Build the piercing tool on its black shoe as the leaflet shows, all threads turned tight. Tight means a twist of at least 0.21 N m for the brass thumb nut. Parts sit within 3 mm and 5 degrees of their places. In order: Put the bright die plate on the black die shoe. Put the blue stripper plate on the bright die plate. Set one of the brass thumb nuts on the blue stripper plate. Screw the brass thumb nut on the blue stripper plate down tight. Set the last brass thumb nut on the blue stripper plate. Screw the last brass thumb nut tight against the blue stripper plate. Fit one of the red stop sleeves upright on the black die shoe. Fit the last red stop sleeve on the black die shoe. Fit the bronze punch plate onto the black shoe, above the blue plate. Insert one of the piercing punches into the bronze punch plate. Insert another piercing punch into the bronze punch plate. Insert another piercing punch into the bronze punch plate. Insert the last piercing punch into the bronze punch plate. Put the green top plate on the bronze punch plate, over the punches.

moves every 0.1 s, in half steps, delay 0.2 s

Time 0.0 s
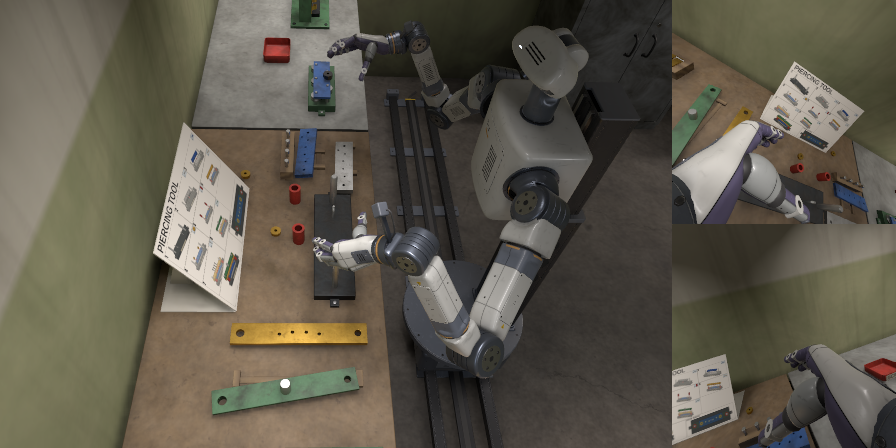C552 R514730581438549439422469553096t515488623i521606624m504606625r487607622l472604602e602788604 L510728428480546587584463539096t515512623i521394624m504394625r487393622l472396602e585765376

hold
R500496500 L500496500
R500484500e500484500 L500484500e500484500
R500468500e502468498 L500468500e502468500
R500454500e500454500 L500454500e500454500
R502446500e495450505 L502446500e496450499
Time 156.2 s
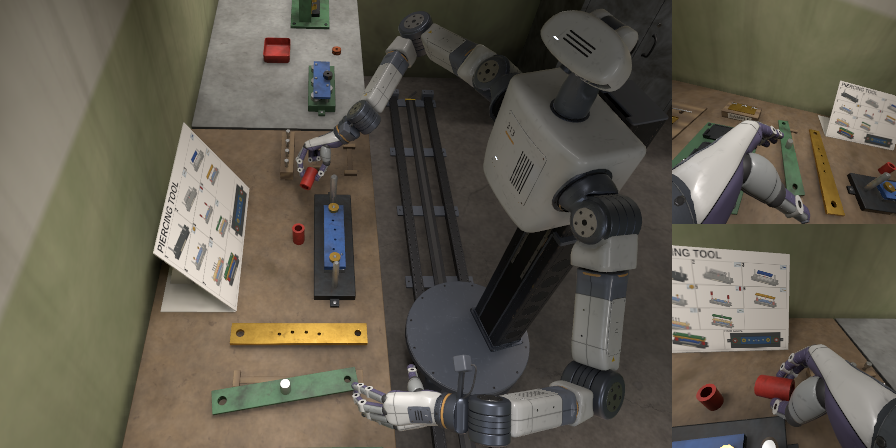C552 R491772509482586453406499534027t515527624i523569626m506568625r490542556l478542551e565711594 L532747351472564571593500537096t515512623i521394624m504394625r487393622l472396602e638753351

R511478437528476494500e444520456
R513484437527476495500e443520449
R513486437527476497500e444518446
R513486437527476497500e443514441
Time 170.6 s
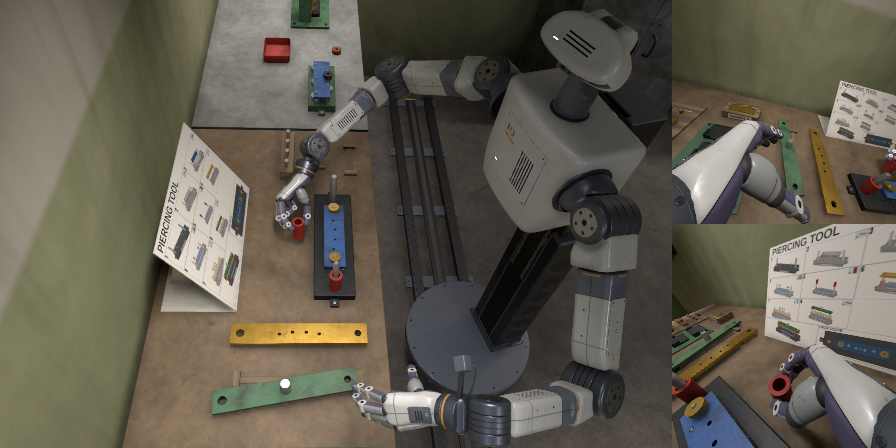C552 R484785476528565429407500463027t514526624i523567625m506568625r490542556l478542551e551733574 L532747351472564572593500537096t515512623i521394624m504394625r487393622l472396602e638753351

R539430551502508502500
R545420560502508502500
R548414563502510500500
R550416563502510500500
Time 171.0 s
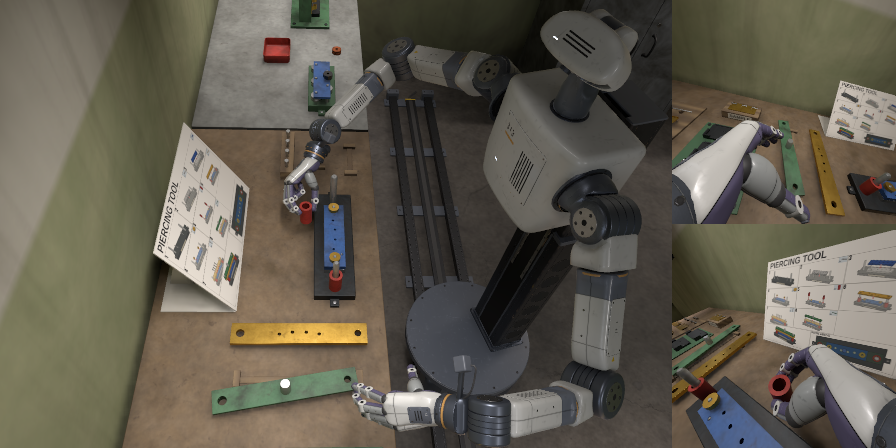C552 R491772486523566429405499469027t514526624i523567625m506568625r490542556l478542551e557720586 L532747351472564572593500537096t515512623i521394624m504394625r487393622l472396602e638753351

R552422564502510500500
R554434566502510500500
R549458561500508500500
R540486551500508502500
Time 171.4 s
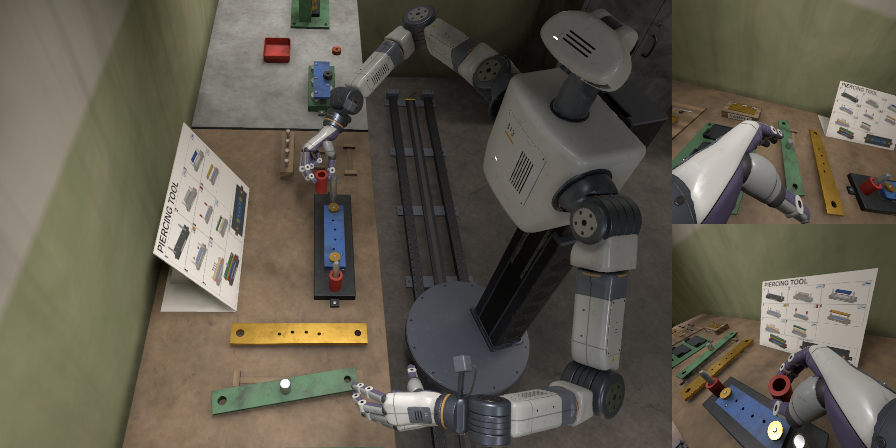C552 R500758497518568428403499475027t514526624i523567625m506568625r490542556l478542551e567707596 L532747351472564572593500537096t515512623i521394624m504394625r487393622l472396602e638753351

R526508534
R513514517500502500500
R503510505
hold
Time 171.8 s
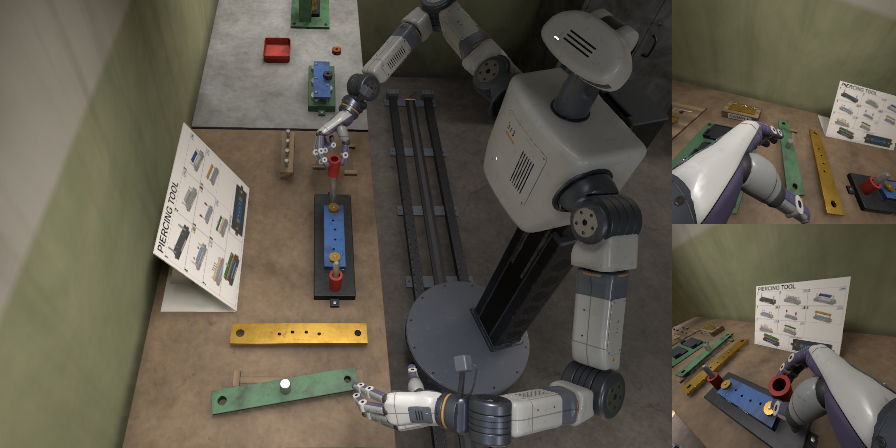C552 R507755507513568428402498480027t514526624i523567625m506568625r490542556l478542551e578695601 L532747351472564572593500537096t515512623i521394624m504394625r487393622l472396602e638753351

hold
hold
R500500498502500498500
R500504498
R500510498502500498500
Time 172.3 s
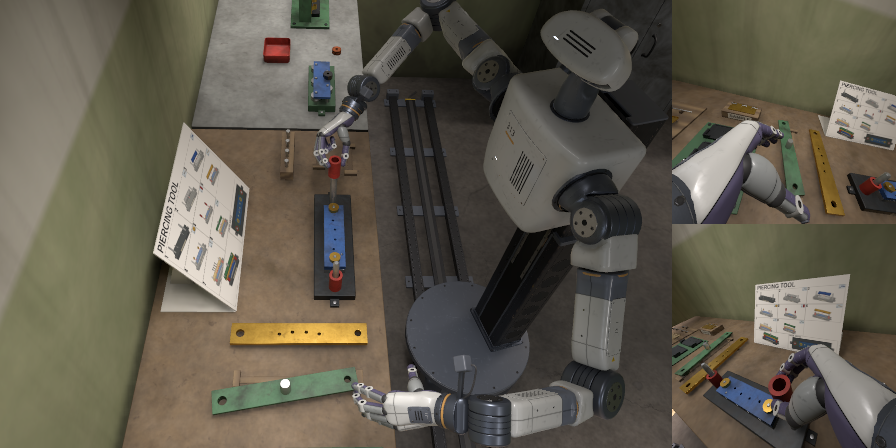C552 R507756507513568428402498480027t514526624i523567625m506568625r490542556l478542551e578695602 L532747351472564571593500537096t515512623i521394624m504394625r487393622l472396602e638753351

R500514498502500498500
R502522500
R502532500
R500544502
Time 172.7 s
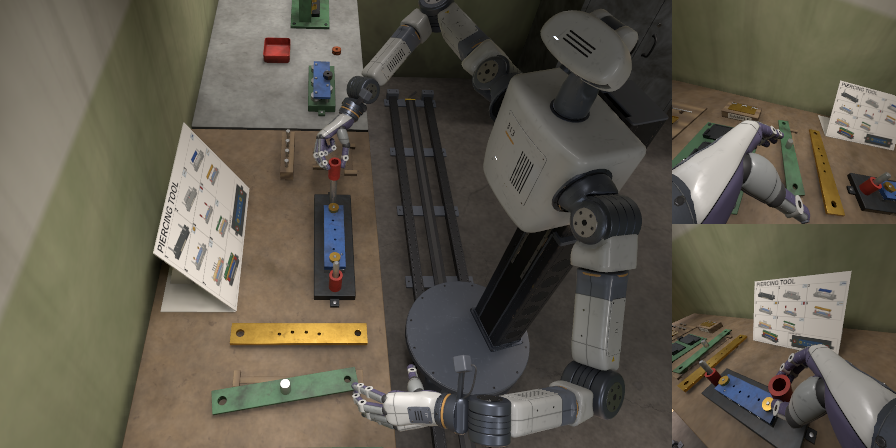C552 R507758507514569429402500480027t514526624i523567625m506568625r490542556l478542551e577696601 L532747351472564571593500537096t515512623i521394624m504394625r487393622l472396602e638753351

R500554500
R500560500
R500560500
R500560500
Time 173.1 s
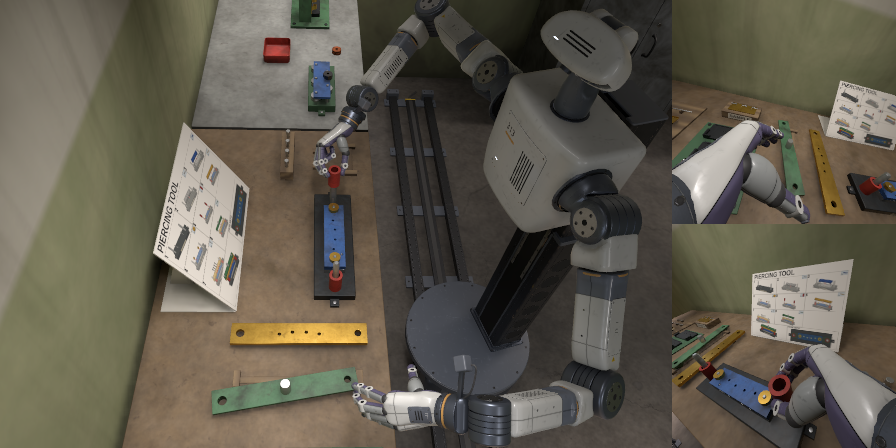C552 R507767507514569429402500480027t514526624i523567625m506568625r490542556l478542551e575699600 L532747351472564571593500537096t515512623i521394624m504394625r487393622l472396602e638753351

R500558500
R500548500t504522493m500487495r500501499
R502536502
R502522502e499516496
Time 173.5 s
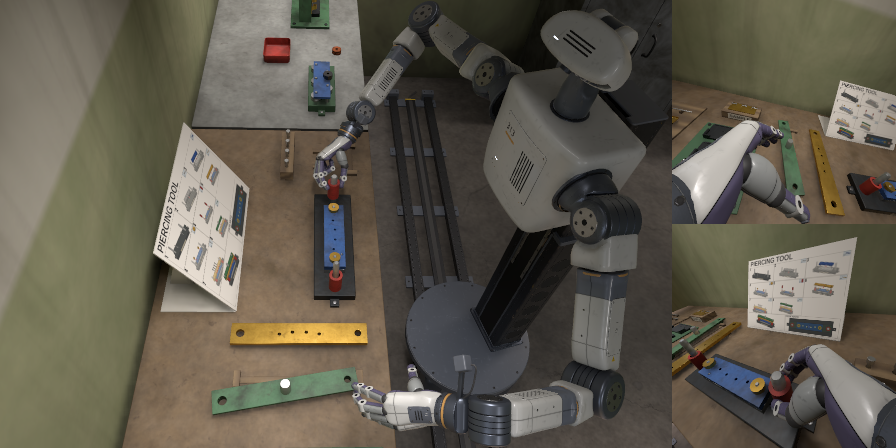C552 R507780507514569429402500480027t513526624i523567625m506568625r490542556l478542551e573707598 L532747351472564571593500537096t515512623i521394624m504394625r487393622l472396602e638753351

R500512500e496506497
hold
hold
R502500500
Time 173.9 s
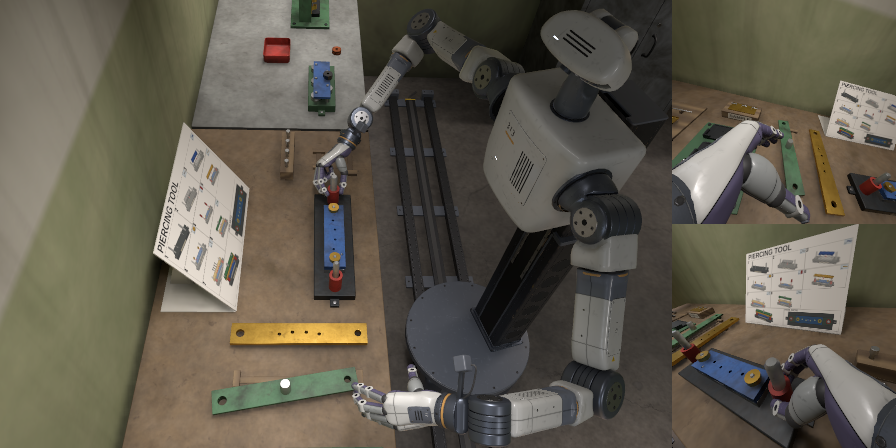C552 R507785507514569429402500480027t514526624i523567625m506568625r490543555l478542550e572711598 L532747351472564571593500537096t515512623i521394624m504394625r487393622l472396602e638753351

hold
hold
Rt502516496i499492498m500491497
Rt500506499i500497499m500497499
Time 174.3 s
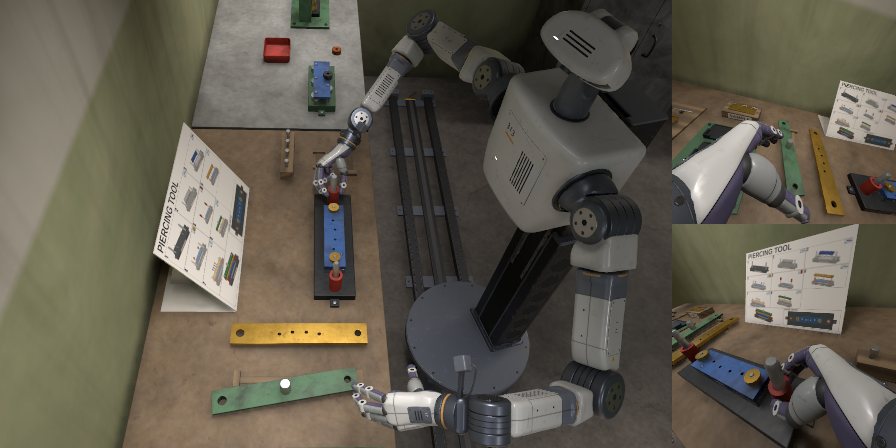C552 R507786507514569429402500480027t514526624i523567625m506568625r490543555l478542550e572711598 L532747351472564571593500537096t515512623i521394624m504394625r487393622l472396602e638753351

Rt500499500i500501500m500501500
Rt500497500i500503500m500503500
R500500500t500495500i500505500m500505500
Rt501489500i500512500m500511500r500498504l500498504
Rt501491500i500509500m500509500r500499503l500499503
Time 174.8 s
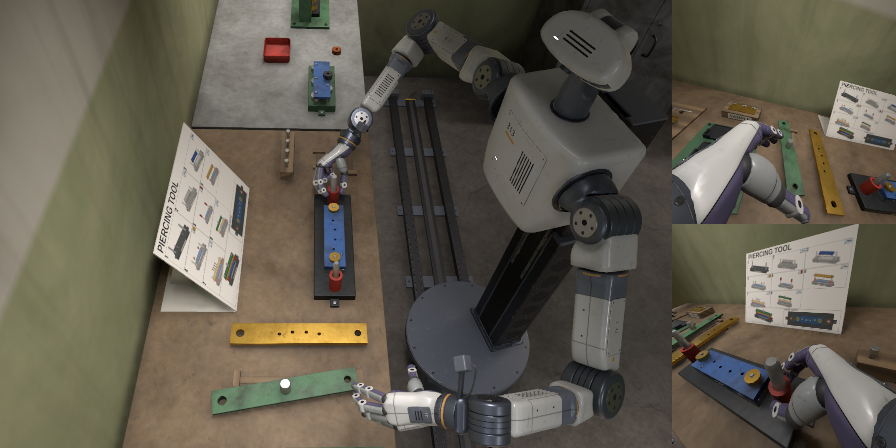C552 R507785507514569429402500480032t514523624i523569625m506570625r490543555l478542550e572711598 L532747351472564571593500537096t515512623i521394624m504394625r487393622l472396602e638753351

Rt501495500r500498507l501498506
Rm501501500r500499504l501499503
Rl500500502
Rr500500502l500500502
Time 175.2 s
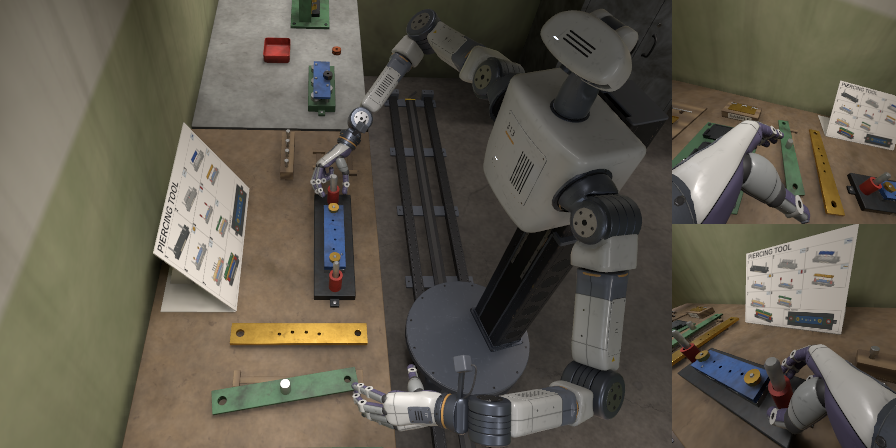C552 R507786507514569429402500480050t515514624i524579625m506580625r490541561l478540555e572711598 L532747351472564571593500537096t515512623i521394624m504394625r487393622l472396602e638753351

R499494504
R498484508r500500502
R497470516r500500502l500500502
R496456522
R495444524r500500502
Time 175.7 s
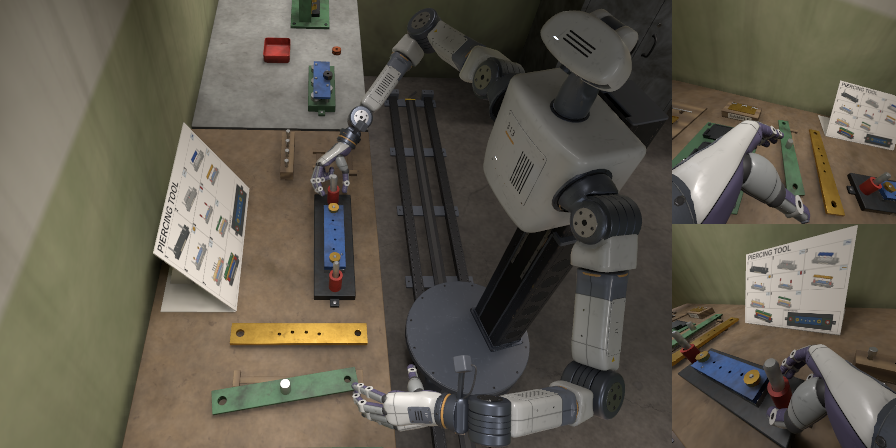C552 R507784508514569429402500480050t515514624i524579625m507580626r490541564l478539558e573709598 L532747351472564571593500537096t515512623i521394624m504394625r487393622l472396602e638753351

R495434524
R496420522l501500500
R496416520
R497430514
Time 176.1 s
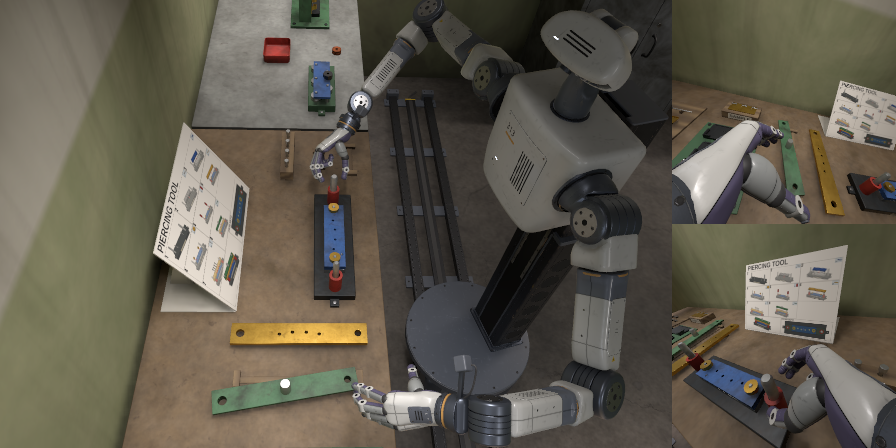C552 R506773512514569429402500480050t515514624i524579625m507580626r490540566l478539559e576701600 L532747351472564571593500537096t515512623i521394624m504394625r487393622l472396602e638753351

R498454508
R497478504
hold
hold
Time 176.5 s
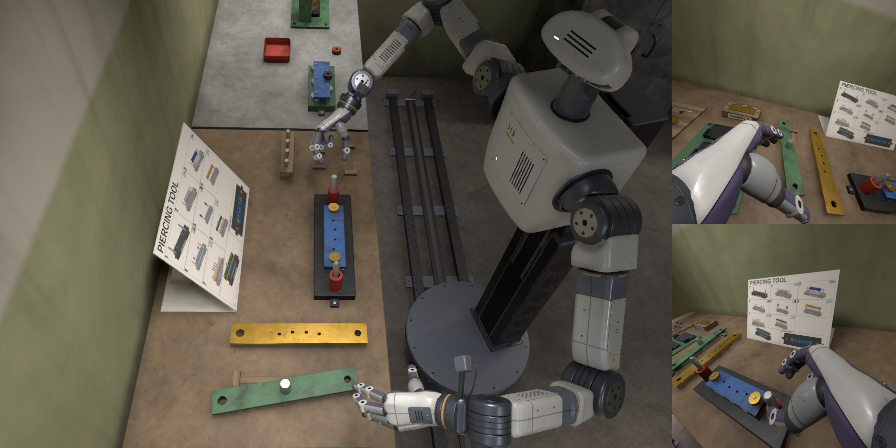C552 R506758516514569429402500480050t515514624i523579625m507580626r490540566l479539559e579689602 L532747351472564572593500537096t515512623i521394624m504394625r487393622l472396602e638753351

hold
R498496508498502500500 L497502504498498500500t500495501i500505501m500506500r500506500l500504502
R498492520498506500500 L492504511496494499500t500489501i500512501m500512500r500512500l500509505
R493484543498512500500 L481510523493486496500t500489501i500513501m500512500r500512500l500508504
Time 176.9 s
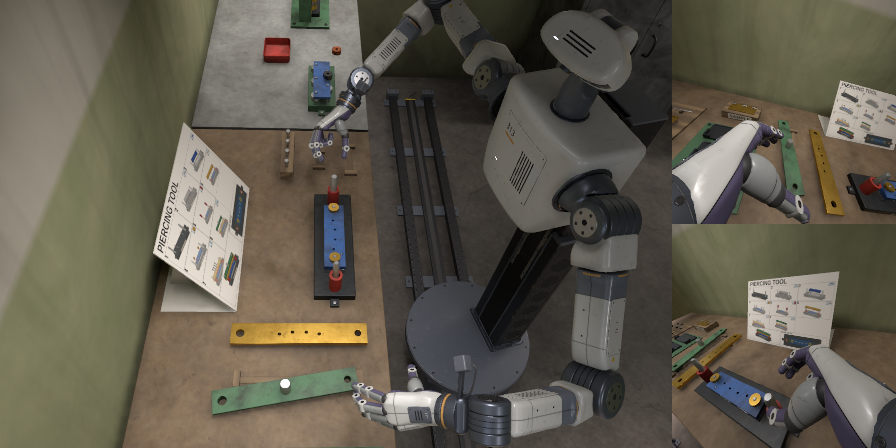C552 R506758516514569429402500480050t515514624i524579625m507580626r490540566l479539559e579690602 L532747351472564571593500537096t515512623i521394624m504394625r487393622l472396602e638753351

R491478563498520500500e539470508 L472516535487478493500t500494500i500505500m500505500r500505500l500506503
R487472583498526500500e557478512 L464522546484472490500t500495500i500503500m500504500r500504500l501502501
R487470593498528500500e565486511 L459524551482470490500t500491501i500504500r500503500l501502501e474520519
R486472599496528499500e565494509 L456526554482468490500t500498500i500502500m500503500e457524528
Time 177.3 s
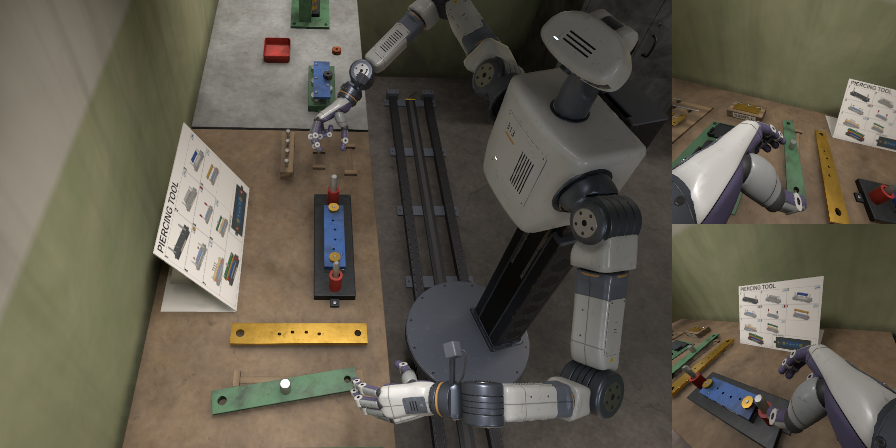C552 R504755524508568427401500489050t515514624i524579625m507580626r490540566l479539559e584685603 L528749355467569565589500545079t515501624i521407626m504406625r488405622l472404607e638754352

R486476597496528501500e562502509 L454526554482468488500t500491500i500504500m500502500
R486480597496530501500e554506505 L455528552482468488500t500503500i500499500m500501500
R487486593496530499500e550510504 L455530550482468486500t500503500
R486490587498526500500e542518505 L455534552485468485500
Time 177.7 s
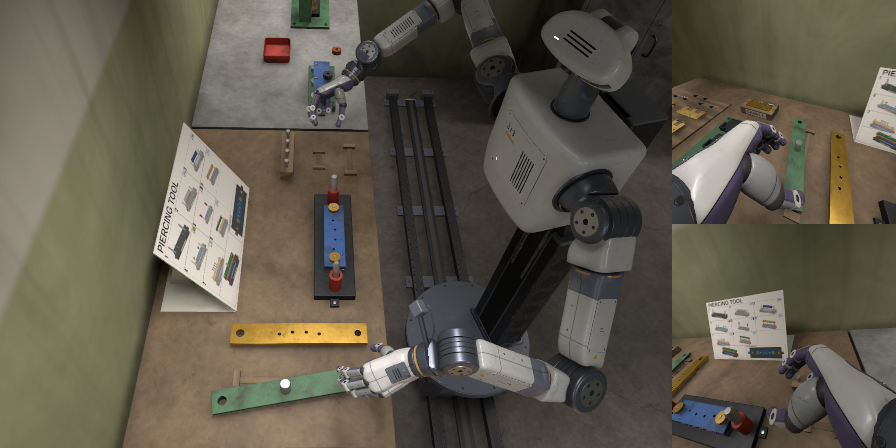C552 R501749544493566425400500509050t515514624i524579625m507580626r490540566l479539559e597684605 L519755365460579547577500564071t515495625i521410626m504409625r488408622l473406608e630758357

R487492573498522502500e532518503 L453534551485468485500e421516557
R491496551498516502500e522510501 L453538551485468483500
R496500530500510500500e510508500 L453540551485468483500
R498498512e502504500 L451538549488468481500
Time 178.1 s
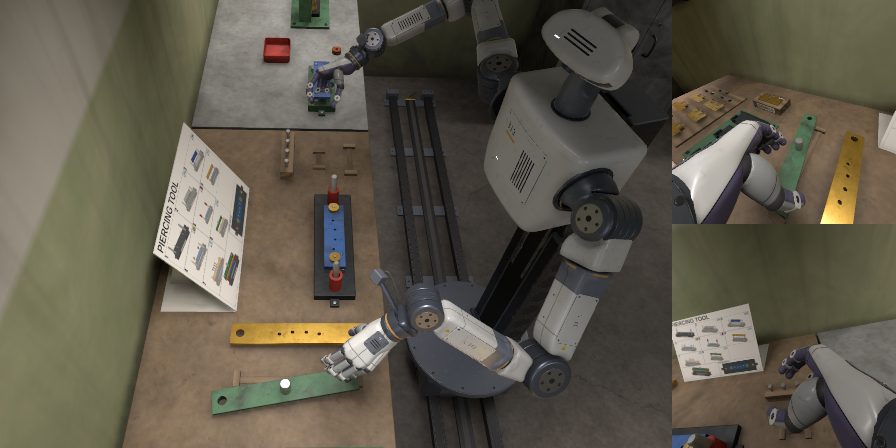C552 R498746561479564426404500528050t515514624i524579625m507580626r490540566l479539559e606687606 L510761375460587529560501580073t515497625i521409626m504409625r488408622l473406608e615762367

L453542550490468481500
L453546551490468481500
L453546550490468480500
L453546550492470480500
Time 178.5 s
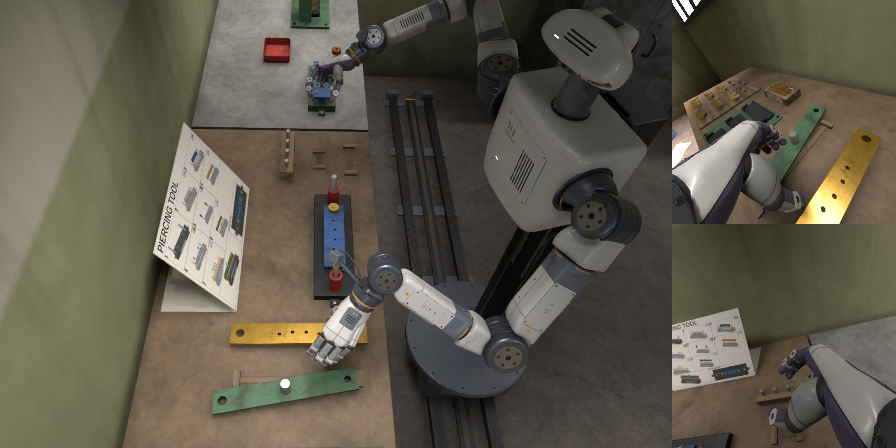C552 R497746566476564427405500532050t515514624i523579625m507580626r490540566l479539559e608688606 L500770386467594512540502591074t515498625i521409626m504409625r488408622l473406608e598762381

L456546546494472480500
L464546537495476485500
L474544529496482489500e456472536
L487534516499490494500e474482509
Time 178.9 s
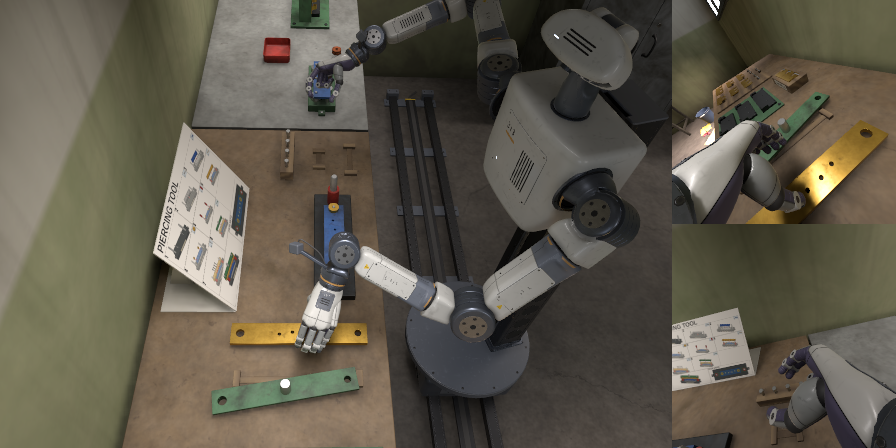C552 R497746566476564427405500532050t515514624i523579625m507580626r490540566l479539559e608687606 L490781396481598499517504598074t515498625i521409626m504409625r488408622l473406608e580755400

L495520505e489490496
hold
L500502498500500500500
L500500500
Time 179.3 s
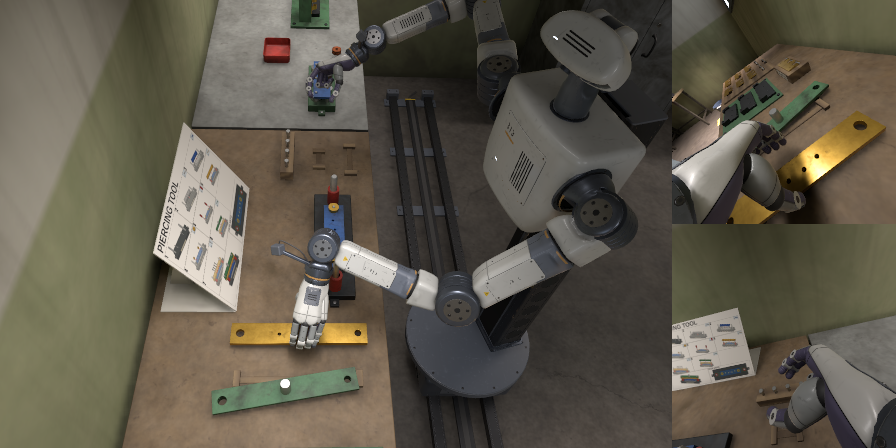C552 R497746566476564427405500532050t515514624i523579625m507580626r490540566l479539559e608688606 L487787399485599497511504599074t515498625i521409626m504409625r488408622l473406608e576753401

hold
hold
hold
L500508502
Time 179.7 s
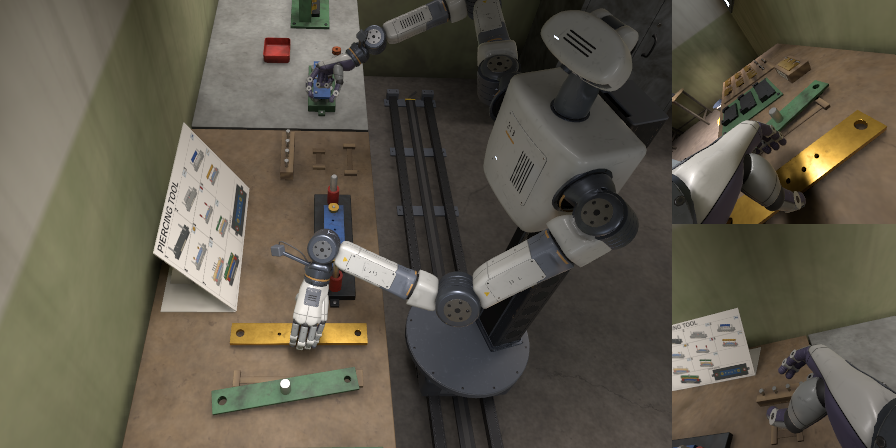C552 R497746566476564427405500532050t515514624i523579625m507580626r490540566l479539559e608688606 L487787399485599497511505599074t515498625i521409626m504409625r488408622l473406608e576753401

L500518502e499498494
L500532502e498498489
L500540500e501500494
L500542500e504504503
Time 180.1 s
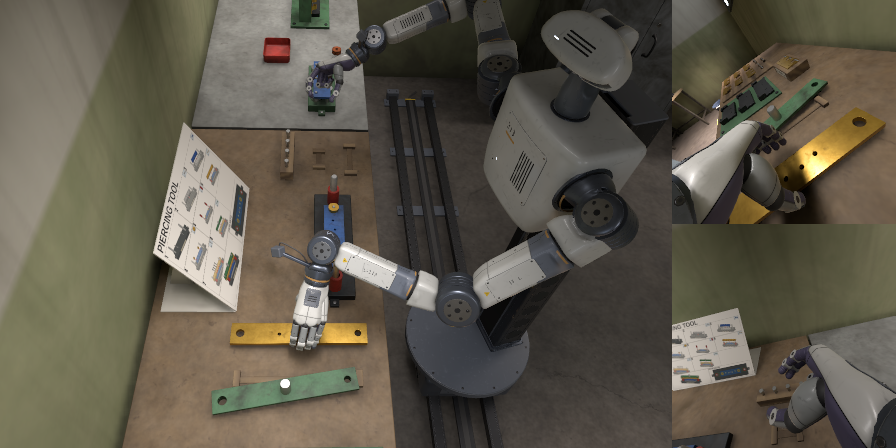C552 R497746566476564427405500532050t515514624i523579625m507580626r490540566l479539559e608688606 L487791400485599497511505599074t515498625i521409626m504409625r488408622l473406608e576752400

L500538500e503506505
L500528502
L502516502
L500506500
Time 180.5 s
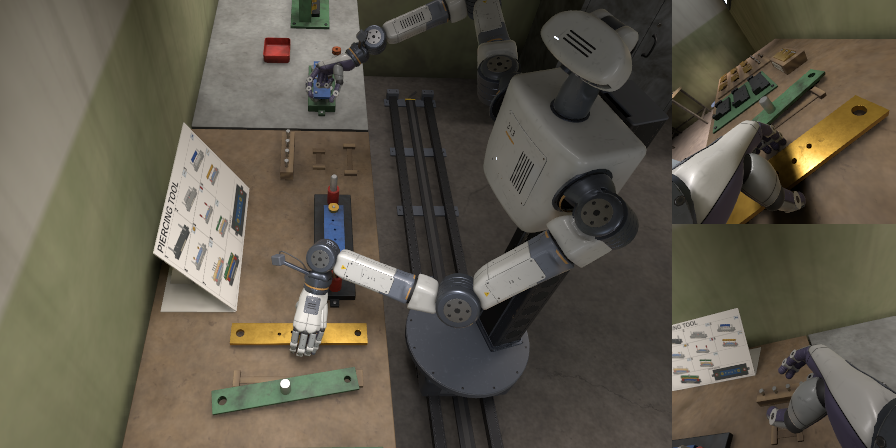C552 R497746566476564427405500532050t515514624i523579625m507580626r490540566l479539559e608688606 L487798400485599497511505599074t515498625i521409626m504409625r488408622l473406608e577753400

hold
hold
hold
Lt500489500i500511500m500512500r500512500l500511502
hold
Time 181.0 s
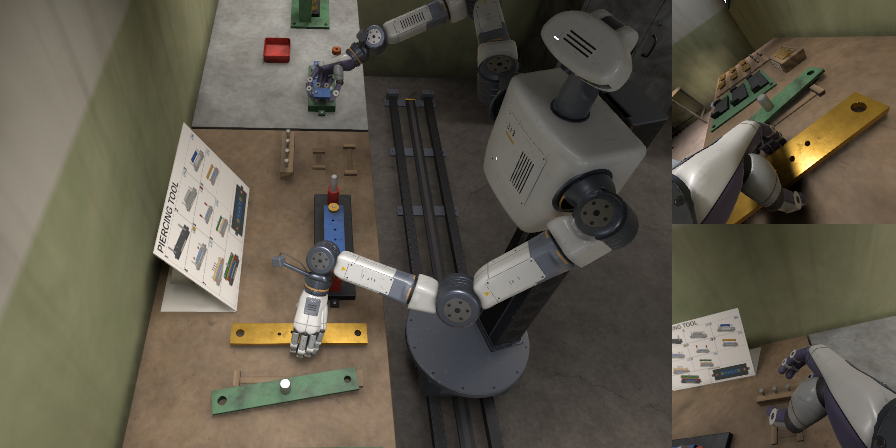C552 R497746566476564427405500532050t515514624i523579625m507580626r490540566l479539559e608688606 L487799400485599497511504599074t515498625i521409626m504409625r488408622l473406608e577753401

Li500511500m500512500r500512500l500512501
Lt500490500i500512500m500512500r500512500l500510500
Lt500490500i500499500m500512500r500512500l500510500
Lt500490500m500499500r500505500l500508500
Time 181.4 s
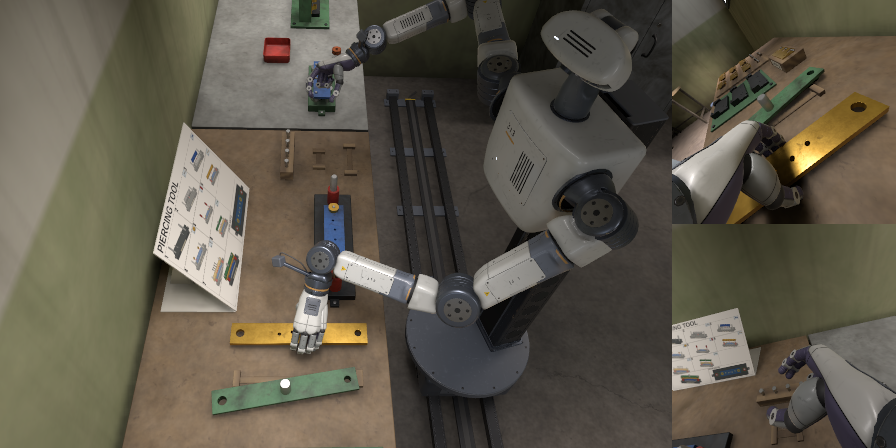C552 R497746566476564427405500532050t515514624i523579625m507580626r490540566l479539559e608688606 L487799400485599498511504599055t515490625i521419626m504421625r488421622l473420610e577753401

Lt500495499i500505499m500502499l500503500
Lt501482497i500513498m500505498r500503499
Lt502471494i499519497m500512497r500506498
Lt502468492i499519496m500512496
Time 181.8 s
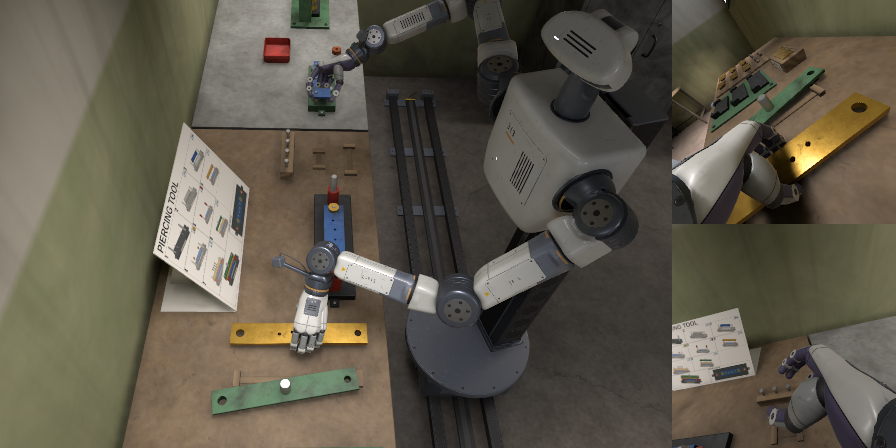C552 R497746566476564427405500532050t515514624i523579625m507580626r490540566l479539559e608688606 L487799399485599497511504599048t516486624i521421625m504424626r487426622l473427610e577754400

L500502502500500500500t502466491i499521496m500513496l500501499
Lr501505499
Lm501512497l500502500
hold
L500500502
L500498502
L500492502
L500484502
L500472502
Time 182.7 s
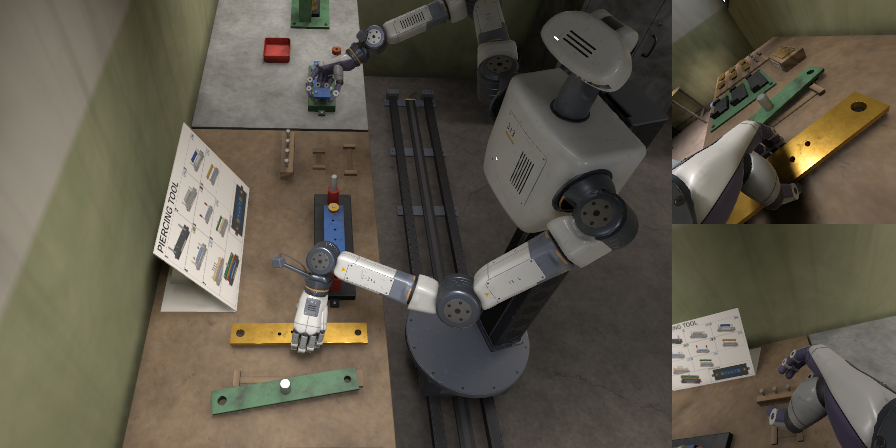C552 R497746565476564427405500532050t515514624i523579625m507580626r490540566l479539559e608688606 L487799400486599498511504599046t516485624i520422625m504426625r487427622l473428609e577754400

L500460502
L498452500
L500458500
L502460500i500522496l500502500
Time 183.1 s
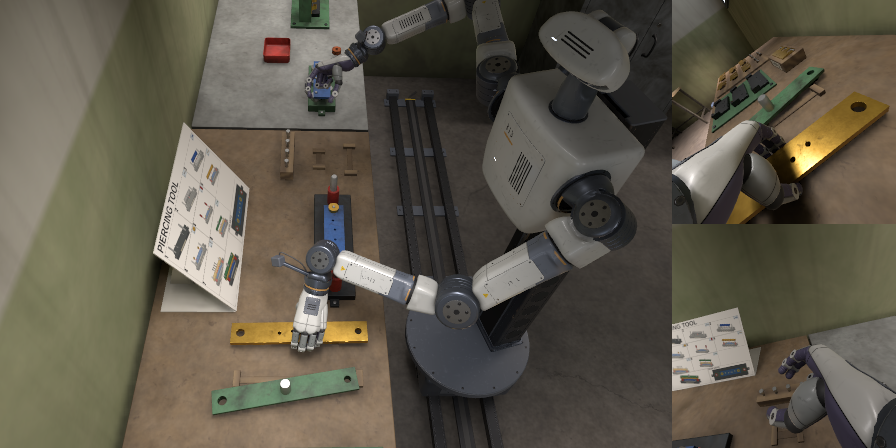C552 R496747565476564427405500532050t515514624i523579625m507580626r490540566l479539559e608688606 L487798400486599498511504599046t516486625i520422625m504426626r487427622l473428609e577754400

hold
hold
hold
hold
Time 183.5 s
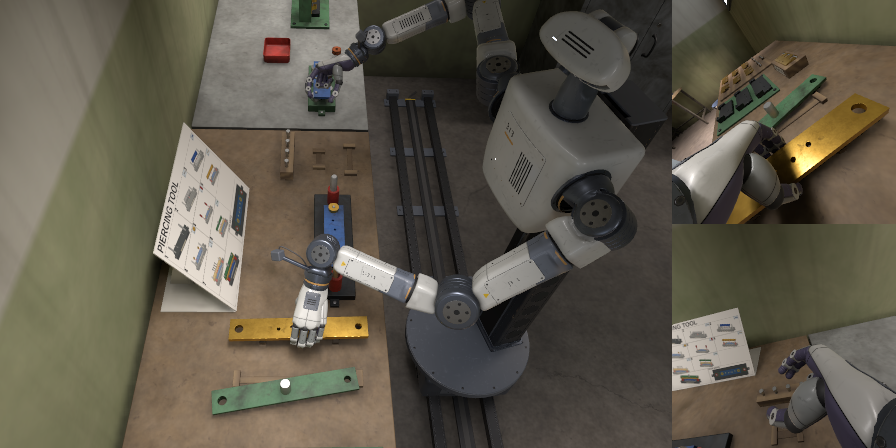C552 R496747565476564427405500532050t515514624i523579625m507580626r490540566l479539559e608688606 L487792400485599498511504599046t516486625i520423626m504426626r488427622l472429610e576753399

hold
hold
L504484503
hold
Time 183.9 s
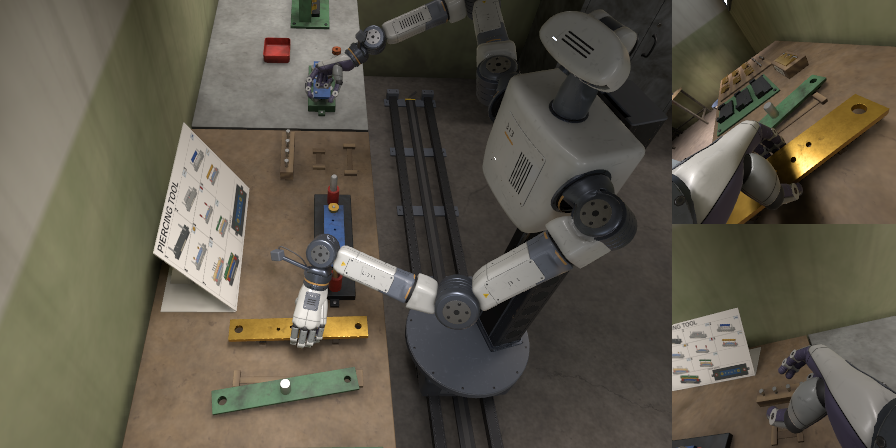C552 R496747565476564427405500532050t515514624i523579625m507580626r490540566l479539559e608688606 L487792400486599498511504599046t516486625i520423626m504426626r488427622l472429610e576753399

L505484503
hold
hold
L503484505
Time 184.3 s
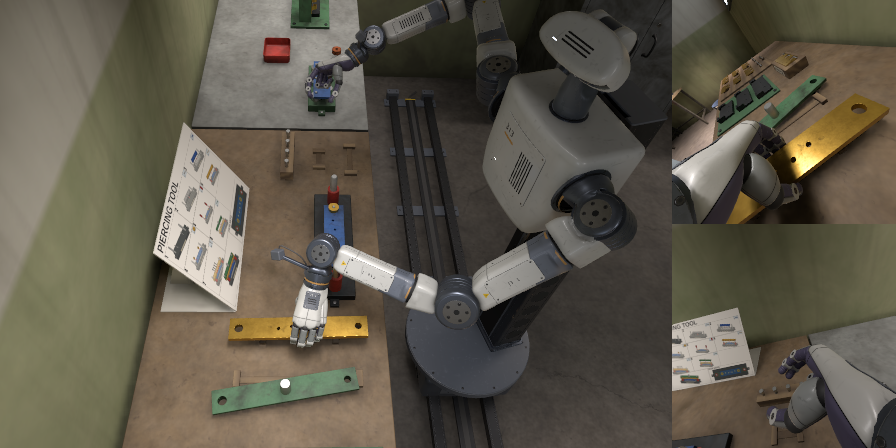C552 R496747565476564427405500532050t515514624i523579625m507580626r490540566l479539559e608688606 L487792400485599498511504599046t516486625i520423626m504427626r488427622l472429610e577753399

L505480507500504500500
L507470516500510500500
L510464522500514500500
L512452533502520500500
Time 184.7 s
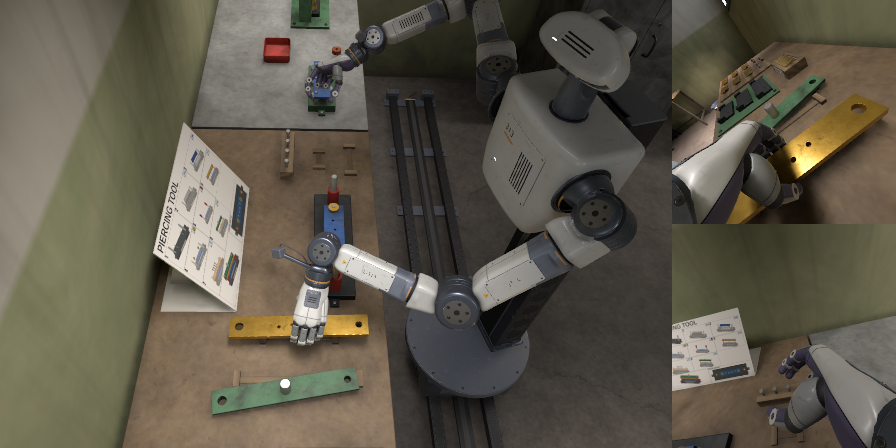C552 R496747565476564427405500532050t515514624i523579625m507580626r490540566l479539559e608688606 L488791401485599498513504599046t517486625i520423626m504427626r488427622l472429610e577753399

L514444542502526500500
L517436548500530500500
L520432553500532500500
L520428553500534500500e501496486
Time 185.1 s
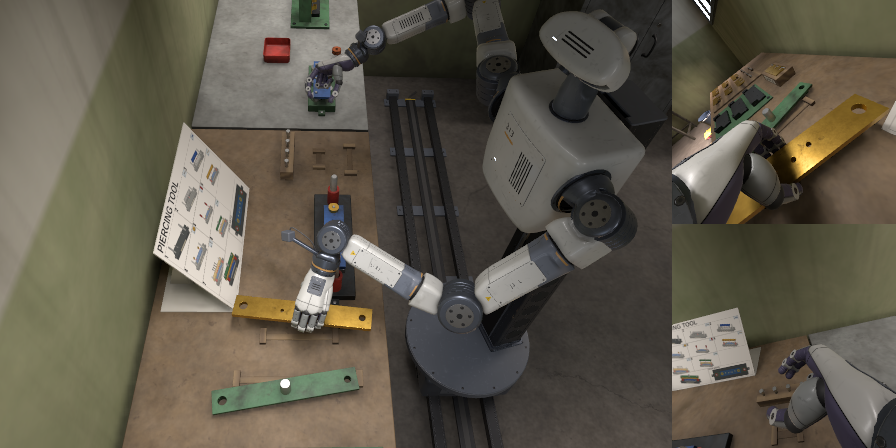C552 R496747565476564427405500532050t515514624i523579625m507580626r490540566l479539559e608688606 L490783408485599501528503596046t517486625i520423626m504427626r488427622l472429610e578754398

L518428553502534502500e497492485
L516430552502534502500e494490489
L518436553502532500500e493490494
L518444553500532500500e493492496
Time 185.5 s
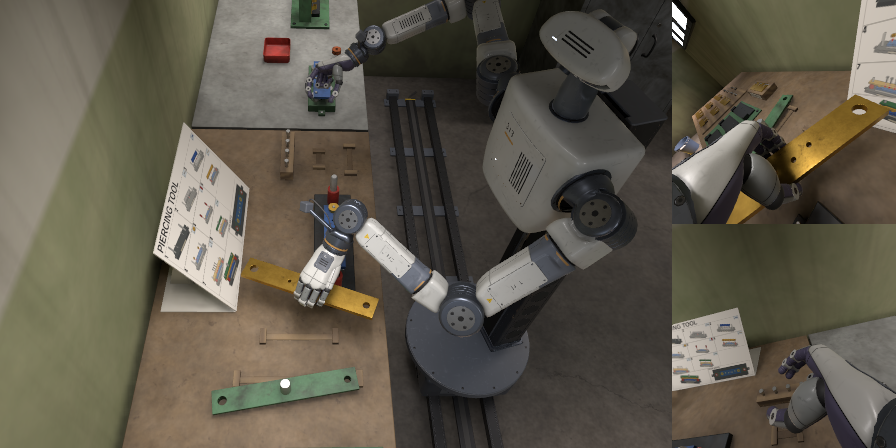C552 R496747565476564427405500532050t515514624i523579625m507580626r490540566l479539559e608688606 L493770420485599505553504585046t517486625i520423626m504427626r488427622l472429610e579754395

L518450553500534500500e494494499
L518460553500534500500e496496499
L518470551502532500500e498498500
L518478551502532500500e500500498
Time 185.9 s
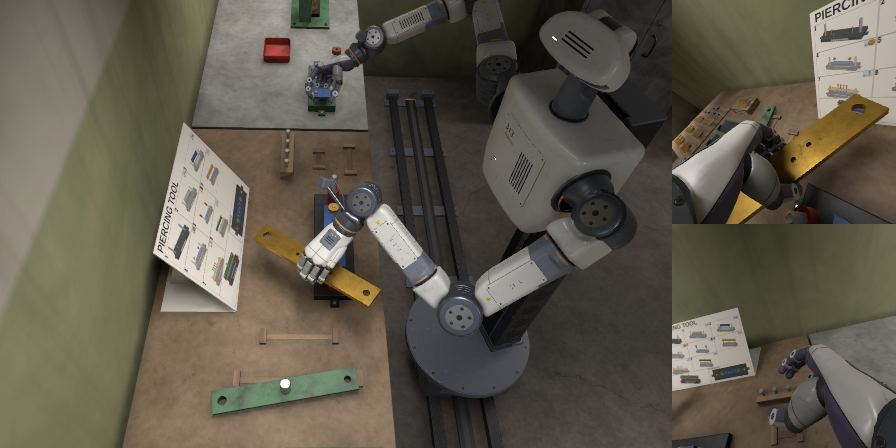C552 R496747565476564427405500532050t515514624i523579625m507580626r490540566l479539559e608688606 L496762431487599508572504569046t516486625i520423626m504427626r488427622l472429610e578753395

L518482553502534500500e502500498
L518486553500534500500e502500500
L518488551500532500500e500500502
L518486553502532500500e500500502
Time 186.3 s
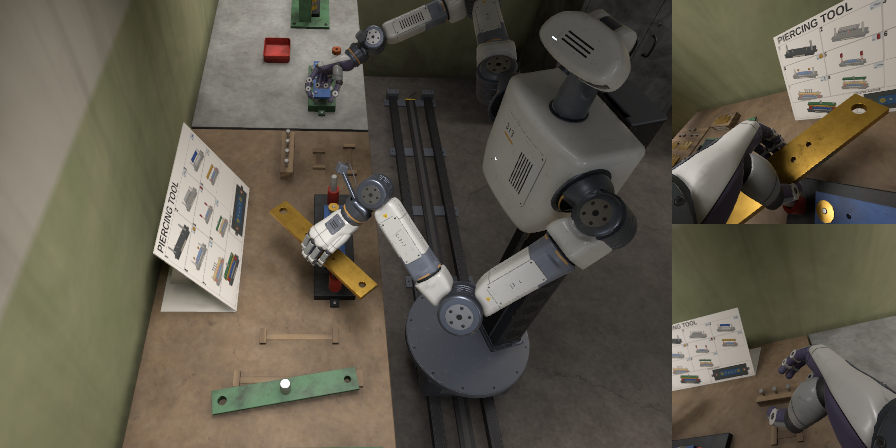C552 R496747565476564427405500532050t515514624i523579625m507580626r490540566l479539559e608688606 L499761440489599511585504553046t516486625i520423626m504427626r488427622l472429610e578753395

L516486552502534500500e498500502
L516486550500534498500e497498504
L518486551500534498500e495498505
L518486553502532500500e495496505
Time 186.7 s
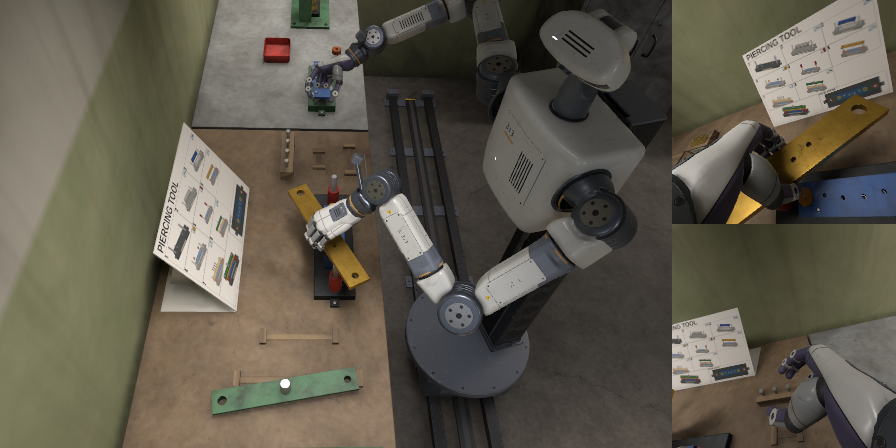C552 R496747565476564427405500532050t515514624i523579625m507580626r490540566l479539559e608688606 L502761451492599514595503531046t516486625i520423626m504427626r488427622l472429610e578754396

L518488553502532500500e495496505
L517490548500532500500e495496505
L515492546500530500500e495496505
L513498537500526500500e497498504
